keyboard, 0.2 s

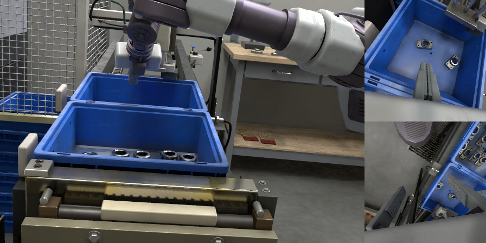R 186 91 1174, 0 100 0, -70 0 -71, 104. L -112 240 1147, -15 74 65, 97 -1 23, 0. Camera 1238, 3 28 96, 100 -10 0

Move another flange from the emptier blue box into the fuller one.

R> w1 L> a5 f17 w22 q2 z40
